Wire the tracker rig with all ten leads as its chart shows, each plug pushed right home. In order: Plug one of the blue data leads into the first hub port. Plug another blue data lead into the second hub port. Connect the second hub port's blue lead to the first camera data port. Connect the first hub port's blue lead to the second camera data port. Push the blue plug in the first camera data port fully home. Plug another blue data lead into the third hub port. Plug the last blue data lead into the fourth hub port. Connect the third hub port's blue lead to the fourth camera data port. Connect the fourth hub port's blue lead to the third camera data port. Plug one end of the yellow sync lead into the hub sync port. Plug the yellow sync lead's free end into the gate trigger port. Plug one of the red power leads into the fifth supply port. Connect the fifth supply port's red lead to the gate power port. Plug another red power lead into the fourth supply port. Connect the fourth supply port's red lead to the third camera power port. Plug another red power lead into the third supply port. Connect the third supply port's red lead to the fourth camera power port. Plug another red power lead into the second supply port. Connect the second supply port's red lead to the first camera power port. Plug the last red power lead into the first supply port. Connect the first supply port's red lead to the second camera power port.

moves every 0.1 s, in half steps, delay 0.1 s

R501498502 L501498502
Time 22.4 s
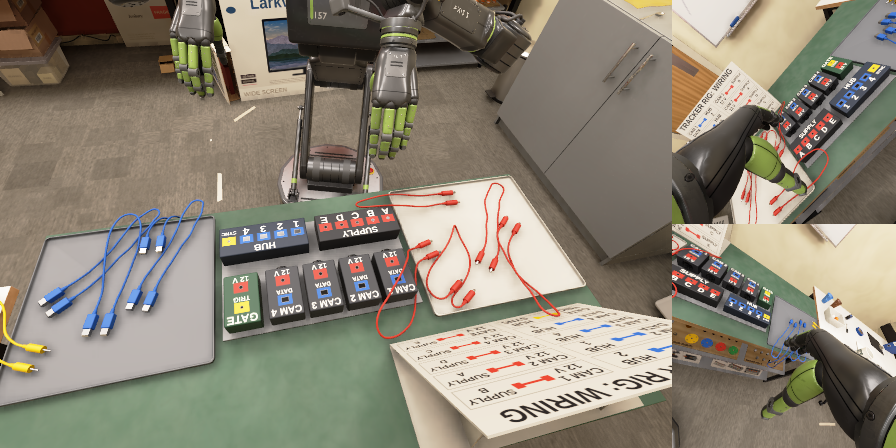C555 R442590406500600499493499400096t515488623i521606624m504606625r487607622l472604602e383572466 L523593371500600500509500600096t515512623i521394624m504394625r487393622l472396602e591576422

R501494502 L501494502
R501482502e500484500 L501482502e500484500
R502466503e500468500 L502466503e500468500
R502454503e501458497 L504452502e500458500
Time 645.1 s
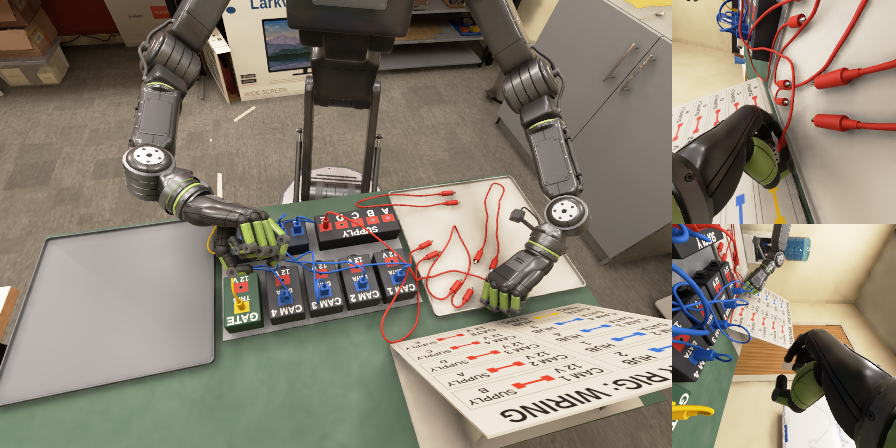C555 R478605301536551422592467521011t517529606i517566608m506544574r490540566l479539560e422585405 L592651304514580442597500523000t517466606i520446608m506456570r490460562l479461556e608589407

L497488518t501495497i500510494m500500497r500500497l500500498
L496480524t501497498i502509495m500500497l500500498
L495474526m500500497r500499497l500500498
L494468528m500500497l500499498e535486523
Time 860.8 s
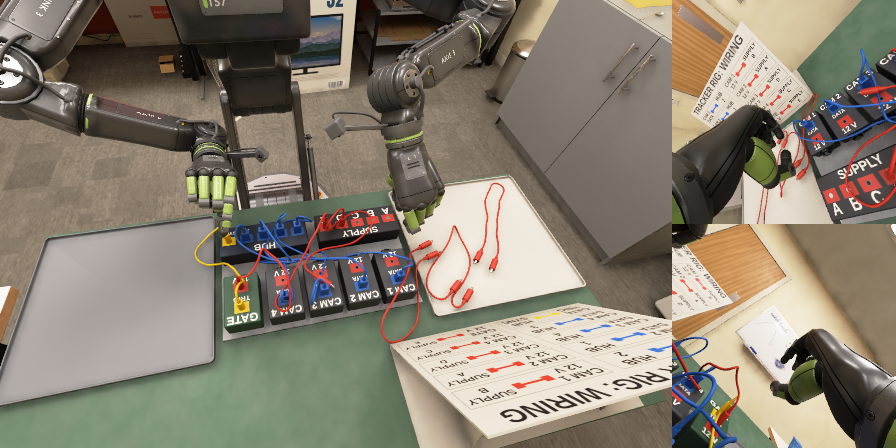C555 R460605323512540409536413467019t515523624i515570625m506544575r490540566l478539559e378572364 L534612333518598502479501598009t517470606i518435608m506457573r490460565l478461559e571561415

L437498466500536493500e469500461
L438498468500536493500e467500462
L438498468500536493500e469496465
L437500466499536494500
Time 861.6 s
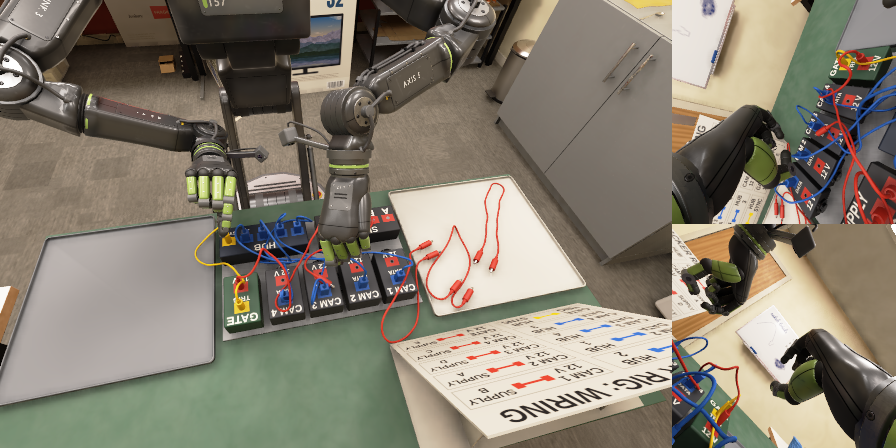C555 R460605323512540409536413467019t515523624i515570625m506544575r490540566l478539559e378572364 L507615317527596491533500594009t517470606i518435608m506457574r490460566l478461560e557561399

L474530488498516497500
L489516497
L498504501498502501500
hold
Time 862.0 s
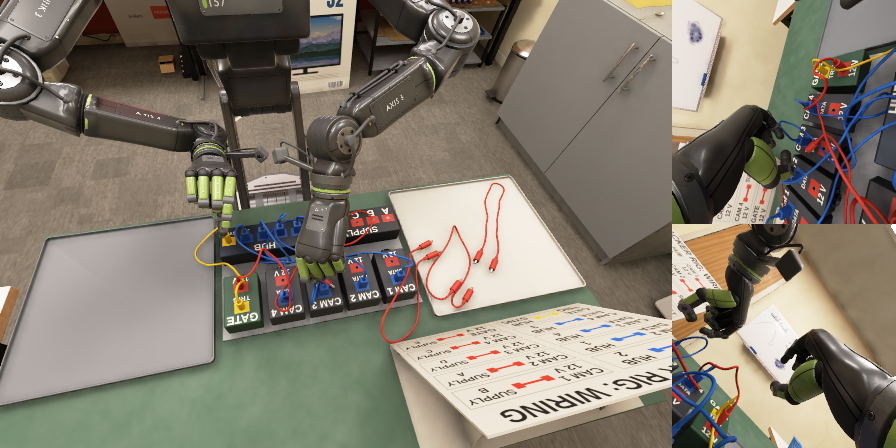C555 R460605323512540409536413467019t515523624i515570625m506544575r490540566l478539559e378572364 L501623313528595486545499589009t517470606i518435608m506457574r490460566l478461560e552565396

L499496503
Li500501500
L499502503497500495500t501496499i501504499m500500499r500500499l501500499
L498506501494500490500t500499500i500501500m500499500r499500500l501500500
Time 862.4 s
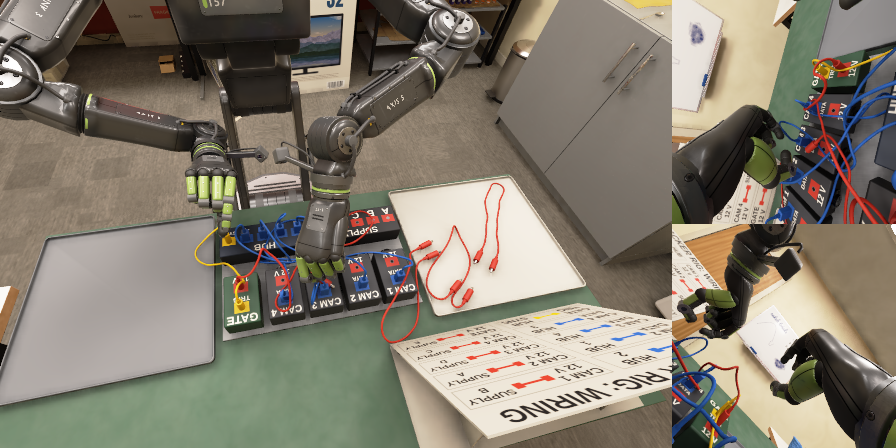C555 R460605323512540409536413467019t515523624i515570625m506544575r490540566l478539559e378572364 L501622313528595486545500589009t517470606i518436608m506457574r490460566l478461560e552565396

L495514503491500482500t501494498i501505498m500500499r500500499l500500499
L495518503487500475500t500501501i499499501m500500501r500500501l500500501
L496522505485500472500
L498526504487500471500e474512488
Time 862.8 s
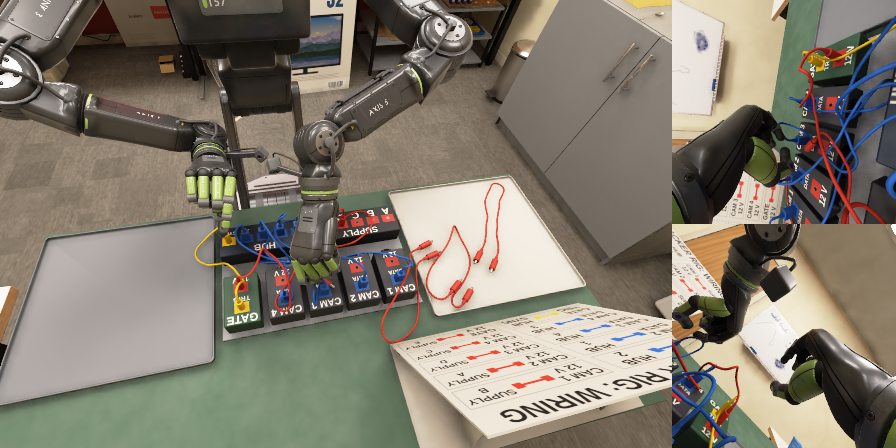C555 R460605323512540409536413467019t515523624i515570625m506544575r490540566l478539559e378572364 L501626313542588478546500589004t518467606i518438607m506457574r490460566l479461559e549567395

L499526503487500471500
L502526503486500473500
L502528503491498482500
L505526504495498489500
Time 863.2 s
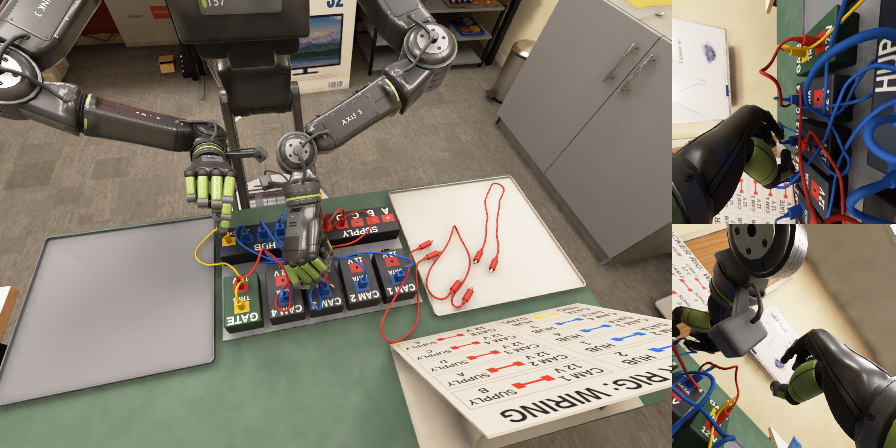C555 R459605323512540409536413467019t515523624i515570625m506544575r490540566l478539559e378572364 L500631313558576470546500589007t517469607i518436608m506457574r490460566l479461560e544570393

L507524503
L507524503
L506520501
L506514501
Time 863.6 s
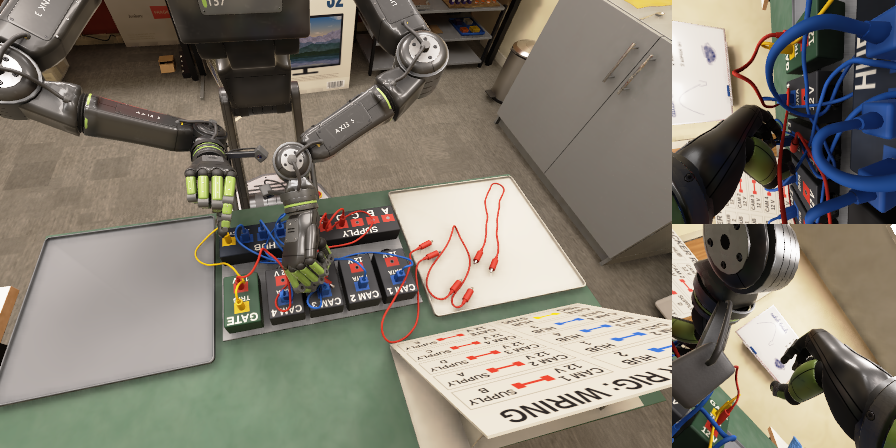C555 R460605323512540409536413467019t515523624i515570625m506544575r490540566l478539559e378572364 L500636313560573469546500589007t517469607i518437607m506457574r490460566l479461560e541574393

hold
hold
hold
L506502501
L507504500
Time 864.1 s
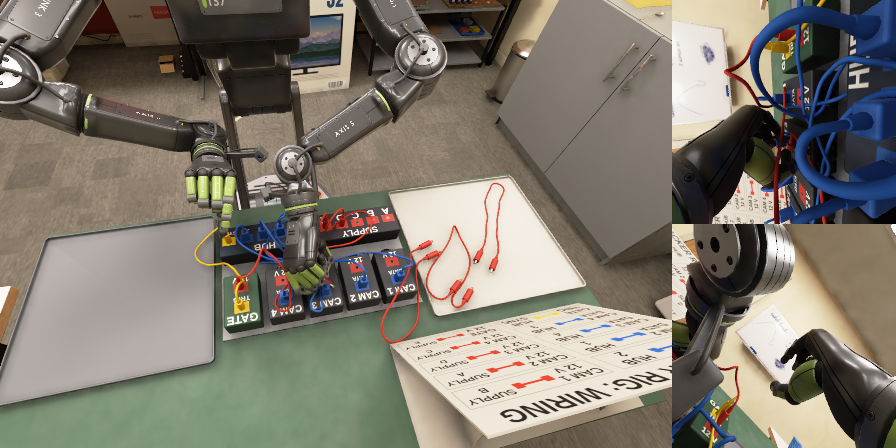C555 R460605323512540409536413467019t515523624i515570625m506544575r490540566l478539559e378572364 L500637313560573469546500589007t517469607i518437608m506457574r490460566l479461560e541574393

L509508499
L511510498
L509512499
L510514501
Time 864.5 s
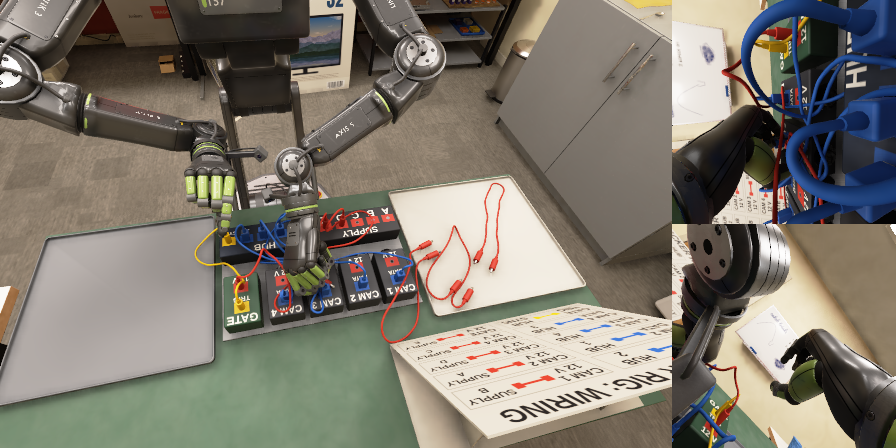C555 R459605323512540409536413467019t515523624i515570625m506544575r490540566l478539559e378572364 L500638313560573469546500589006t517469607i518438607m507457574r490460566l479461560e541575393

L510512501m499499500
L510508501i499498502
hold
Lt500501500
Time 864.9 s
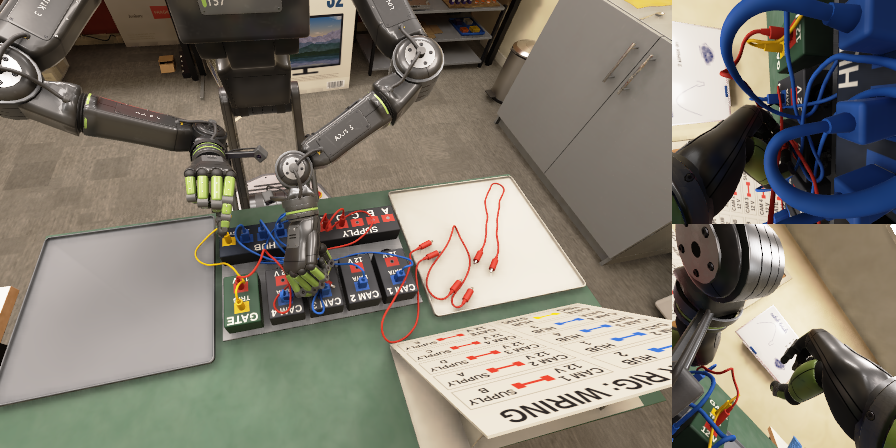C555 R459605323512540409536413467019t515523624i515570625m506544575r490540566l478539559e378572364 L500639313560573468546500589007t517469607i518438607m506456574r490460566l479461560e540576393

Li499498503m500500501
Lr500500499
Lt501495500i500503502
Li501504501
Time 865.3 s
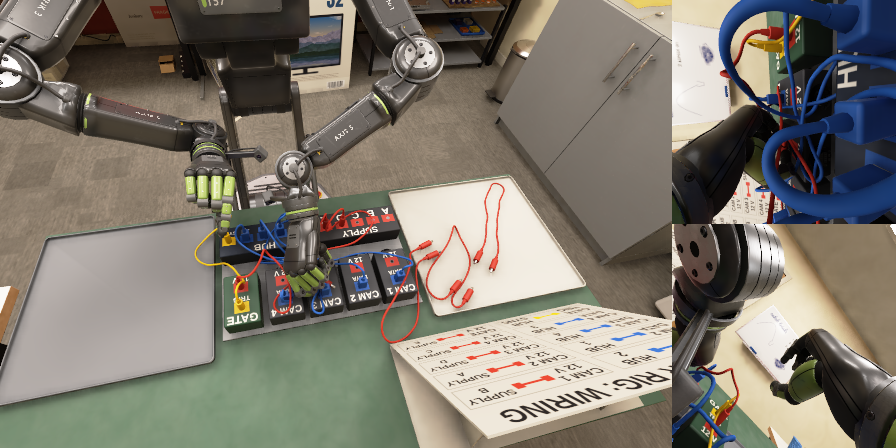C555 R459605323512540409536413467019t515523624i515570625m506544575r490540566l478539559e378572364 L500639313560573468546500589008t517470607i518438607m506456574r490460566l479461560e540576393

Li500505501
L512504500i500505500
Lt500501499i500501500l500500499
Lt501497497i501504498m500500498r500500499l500500498
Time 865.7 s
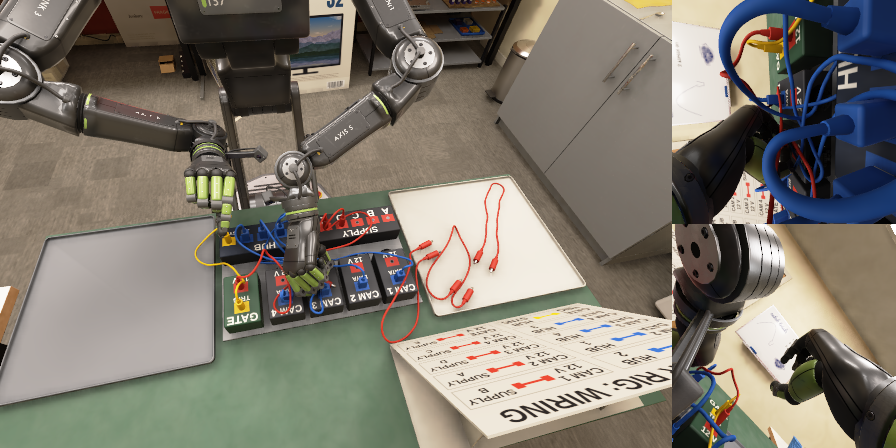C555 R459605323512540409536413467019t515523624i515570625m506544575r490540566l478539559e378572364 L500639313560574468546500589003t517466607i518441608m506456574r490460566l479461560e540576393

Lt501494497i501506497m500500497r500500497l501500497
Lt501494497
Lm500500497r500500497l501499497
Lm500500497r500500497
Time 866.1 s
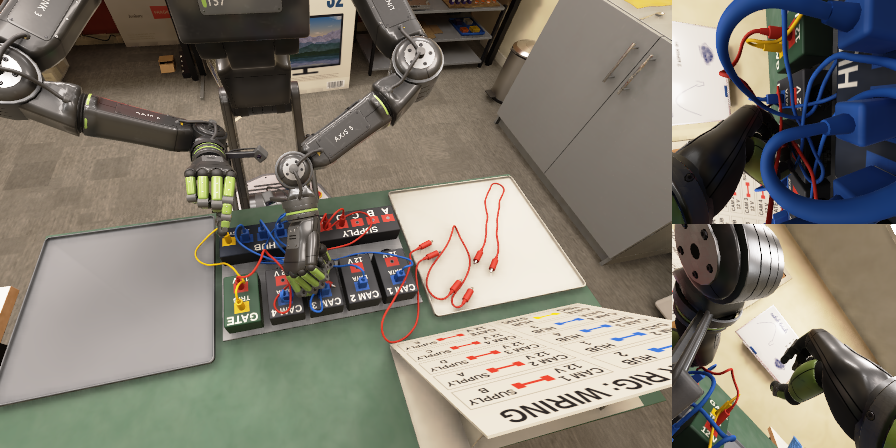C555 R460605323512540409536413467019t515523624i515570625m506544575r490540566l478539559e378572364 L500640313560573469546500589002t517466606i519442607m506456572r490460563l479461557e540576393

Lm500500497l500500498
L510502501m500500497r500500497l500500498
L508502502
L506500501m501500497r500500497l500499498
L501498502
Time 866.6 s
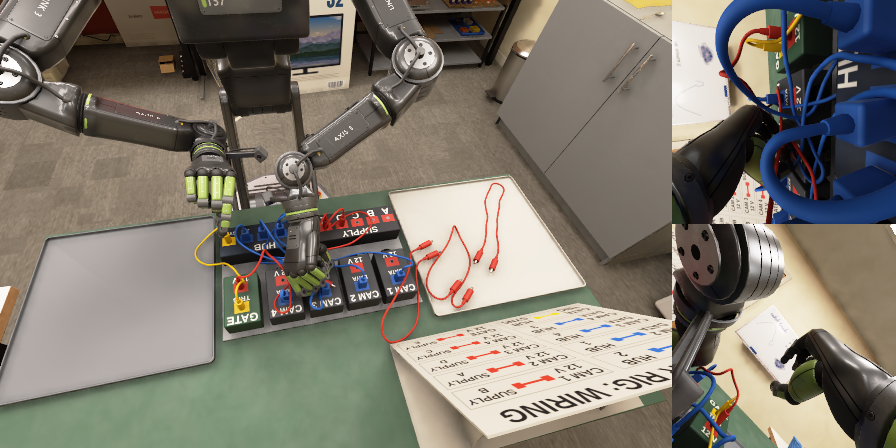C555 R460605323512540409536413467019t515523624i515570625m506544575r490540566l478539559e378572364 L500640313560573469546500589002t517466606i519442606m506456567r491459560l479460554e540576393

L499498503m500500497r499499497l500499498
L496498505
L494498506
L493498507t501494497i501506498m500499498r500499498l500499499
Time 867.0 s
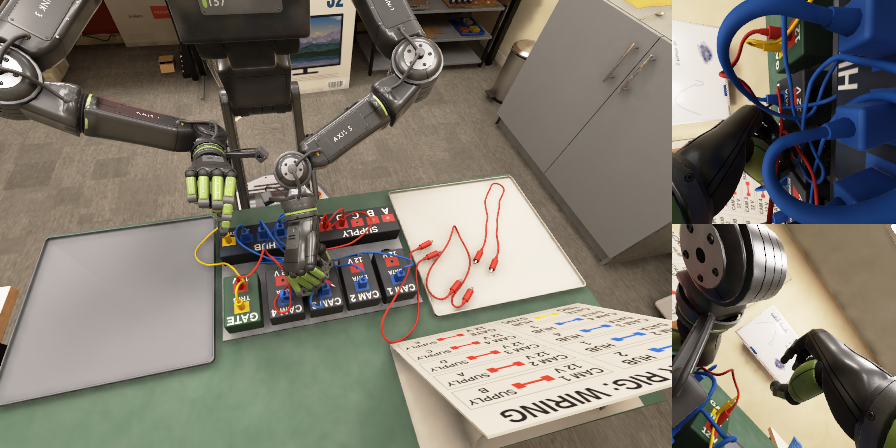C555 R460606323512540409536413467019t515523624i515570625m506544575r490540566l478539559e378572364 L500640313561573469545500589002t518466606i519442607m506456564r490458558l479459552e540576393

L491498508
L493498507
L493498504
Li501505498r500499500e495496496
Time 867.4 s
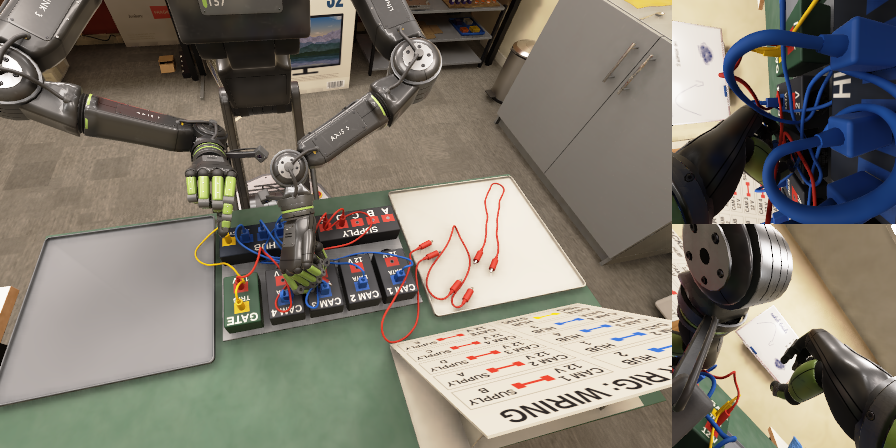C555 R460605323512540409536413467019t515523624i515570625m506544575r490540566l478539559e378572364 L498639314561573469545500589002t517466606i519442607m506455562r490458556l478458551e539576393

L499500503499500498500t500496498i500503499m500500501
Li500504499
Lt501495498i501504498
Lt501494498i501505498
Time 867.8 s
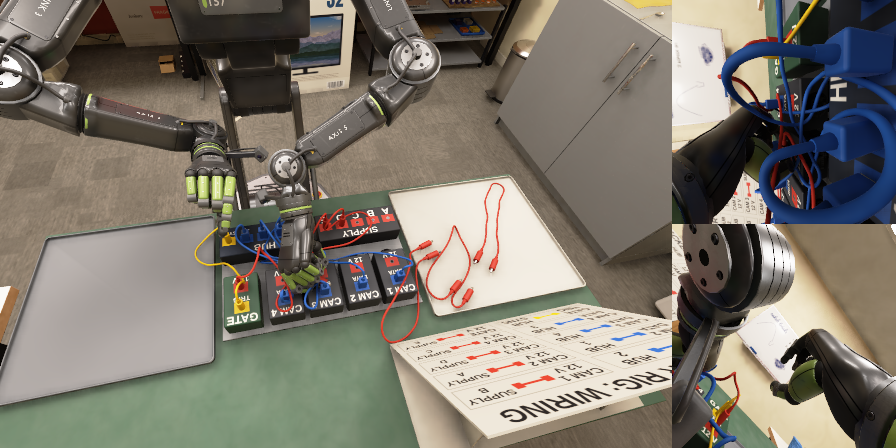C555 R460605323512540409536413467019t515523624i515570625m506544575r490540566l478539559e378572364 L498640314561573469546500589002t517466606i518442608m506455563r490457556l478458551e539576392

Lt501494497
L499498503t501496498i500503498m500501502r500501502l500501501
Lt501500499i499498499m500500506r500503504l501503503
Lt501503500i499495500m500503508r500502508l501502505
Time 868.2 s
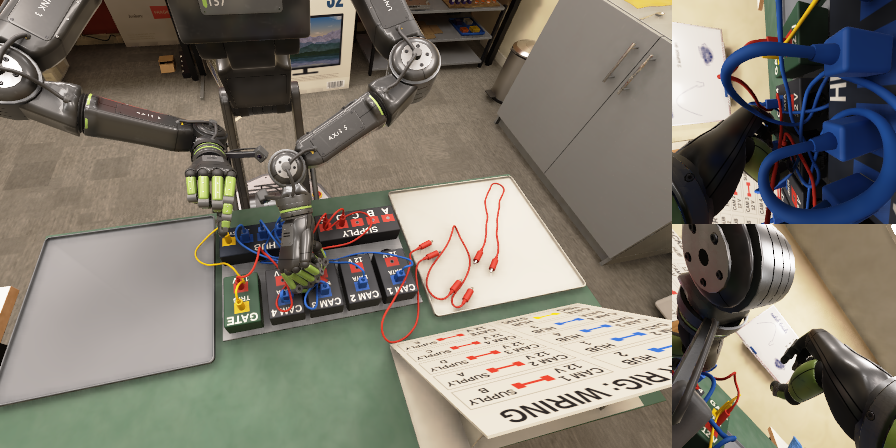C555 R460605323512540409536413467019t515523624i515570625m506544575r490540566l478539559e378572364 L498640314561573469545500589002t516466606i518442608m506455564r490457556l478458551e539576392

Li499495501m500501505r500501505l500501504
Lt501503501i499496501m500500502r500500503l500500503
Lt501502500i500497500m500500502r500500502
Lt501502500i500498500m500500502l500500502
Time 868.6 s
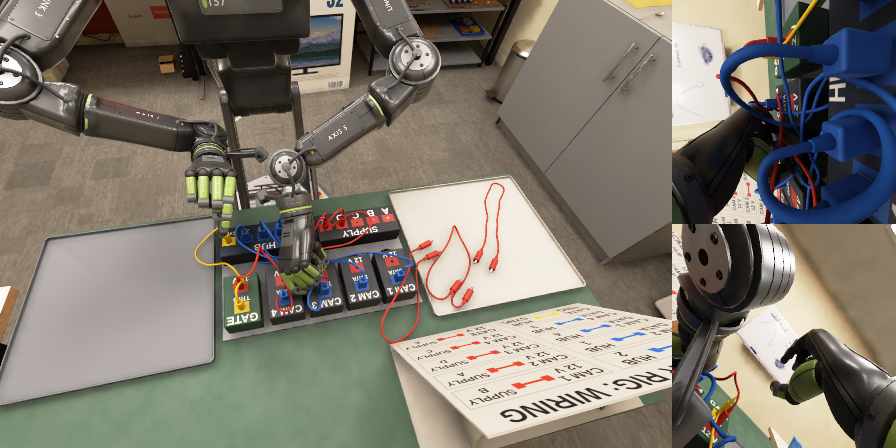C555 R460605323512540409536413467019t515523624i515570625m506544575r490540566l478539559e378572364 L498640314561573469545500589007t517469606i518437608m506457571r490459563l478460556e539576392

Lm500500502r500500502
L502498499m500499502r500500502l500500502
L504500500t500498500i500501499r500500501
L506502499t501495499i501504498m500499499r500500499l501500499
